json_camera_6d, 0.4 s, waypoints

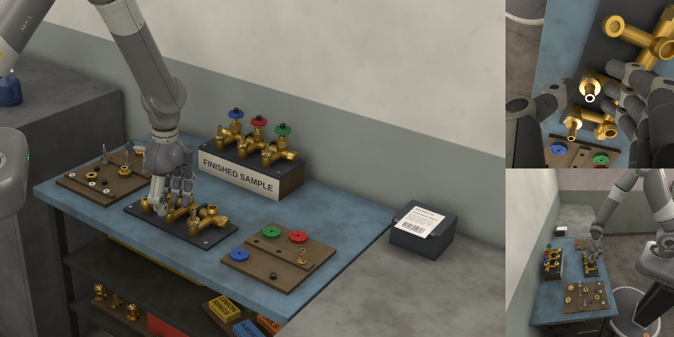R -204 84 1617, -2 88 48, 34 -45 83, 36, tips 0 -31 176, 30 29 178, 0 29 178, -30 29 178. Base. Camera 917, 2 -88 -48
{"arm": {"position": [-0.204, 0.084, 1.617], "rotation": [-0.942, -0.177, 0.286, 0.336, -0.445, 0.830], "gripper": 0.036, "thumb": [0.000, -0.031, 0.176], "index": [0.030, 0.029, 0.178], "middle": [0.000, 0.029, 0.178], "ring": [-0.030, 0.029, 0.178]}, "base": [0.000, 0.000, 0.000]}

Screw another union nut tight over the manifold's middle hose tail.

{"arm": {"position": [-0.204, 0.085, 1.617], "rotation": [-0.880, 0.211, -0.426, -0.474, -0.431, 0.767], "gripper": 0.036, "thumb": [0.000, -0.031, 0.176], "index": [0.030, 0.029, 0.178], "middle": [0.000, 0.029, 0.177], "ring": [-0.030, 0.029, 0.178]}, "base": [0.000, 0.000, 0.000]}
